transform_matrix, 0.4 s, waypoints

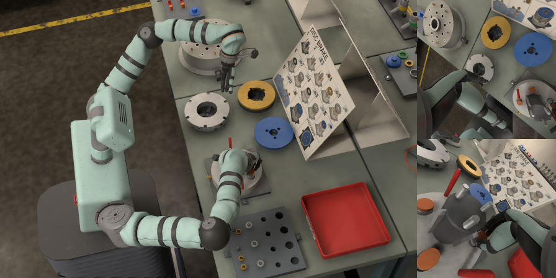R 540 -52 968, 0 0 -100, 82 57 0, 17, tips 13 24 104, 17 54 105, 3 54 105. L 522 169 1148, -26 -68 -69, 4 -72 69, 81, tips 13 10 103, 18 -89 104, 3 -90 105. Base. Camera 281 -1041 2545, 8 59 -80, 97 -22 -7
right matrix: -0.573 0.820 -0.001 0.540 0.820 0.573 0.000 -0.052 0.001 -0.001 -1.000 0.968; gripper: 0.017; thumb: 0.013 0.024 0.104; index: 0.017 0.054 0.105; middle: 0.003 0.054 0.105
left matrix: 0.965 0.036 -0.258 0.522 -0.154 -0.720 -0.677 0.169 -0.210 0.693 -0.690 1.148; gripper: 0.081; thumb: 0.013 0.010 0.103; index: 0.018 -0.089 0.104; middle: 0.003 -0.090 0.105
base: 0.000 0.000 0.000

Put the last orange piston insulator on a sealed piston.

right matrix: -0.572 0.820 0.000 0.540 0.820 0.572 0.001 -0.052 0.001 0.001 -1.000 0.964; gripper: 0.003; thumb: 0.014 0.033 0.101; index: 0.017 0.048 0.103; middle: 0.003 0.050 0.104
left matrix: 0.967 0.039 -0.251 0.522 -0.147 -0.719 -0.679 0.169 -0.207 0.694 -0.690 1.148; thumb: 0.013 0.012 0.103
base: 0.001 0.001 -0.001
